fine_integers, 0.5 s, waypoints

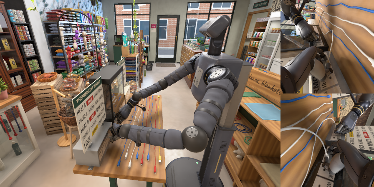R 642 81 926, 70 1 -71, -1 100 0, 2, tips 20 35 106, 19 58 108, 7 45 62, -10 43 56, -22 41 51. L 638 257 926, 70 -1 -71, 2 100 0, 2, tips 22 -35 105, 18 -59 108, 6 -45 63, -10 -42 56, -22 -42 51. Base. Camera 387 901 1526, 10 -91 -41, -99 -11 0
64177,8141,92593,-50,23610,64,179,2031,3485,10622,1929,5819,10782,668,4508,6241,-998,4334,5585,-2170,4139,5128,63805,25735,92614,241,23653,-108,207,2178,-3486,10550,1816,-5872,10832,636,-4516,6267,-968,-4249,5593,-2170,-4162,5081,0,0,0

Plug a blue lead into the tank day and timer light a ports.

60962,7756,95441,57,24210,-9,769,1820,3063,10670,1787,6339,10773,668,4408,6941,-998,4134,5885,-2170,4039,5327,60536,25925,95405,101,24243,-59,706,1977,-3077,10597,1716,-6272,10732,636,-4416,6867,-968,-4149,5993,-2170,-4062,5481,7,0,0
